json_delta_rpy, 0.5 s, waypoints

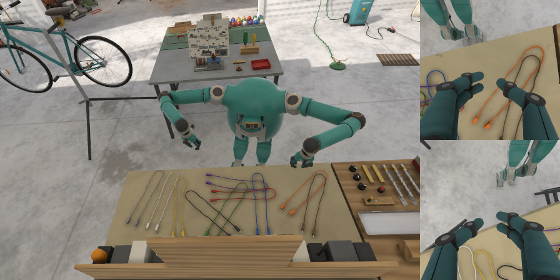R 371 -307 993, -22 5 -97, 1 100 5, 22, tips 0 -20 146, 12 19 147, -12 19 147. L 370 311 994, -22 -5 -97, -2 100 -5, 22, tips 0 20 145, 12 -19 146, -12 -19 146. Base. Camera 1170 159 2038, -62 -27 -74, -30 95 -10

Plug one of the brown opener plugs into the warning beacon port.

{"right": {"position": {"x": 0.0, "y": 0.1, "z": 0.0}, "thumb": {"thumb_x": 0.0, "thumb_y": -0.2, "thumb_z": 0.1}, "index": {"index_x": 0.0, "index_y": 0.3, "index_z": 0.3}, "middle": {"middle_x": 0.0, "middle_y": 0.3, "middle_z": 0.3}}, "left": {"position": {"x": 0.0, "y": 0.1, "z": -0.1}, "thumb": {"thumb_x": 0.0, "thumb_y": 0.1, "thumb_z": -0.1}, "index": {"index_x": 0.0, "index_y": -0.3, "index_z": 0.1}, "middle": {"middle_x": 0.0, "middle_y": -0.3, "middle_z": 0.1}}, "base": {"forward": 16.4, "left": -6.1, "turn_left": 4.4}}
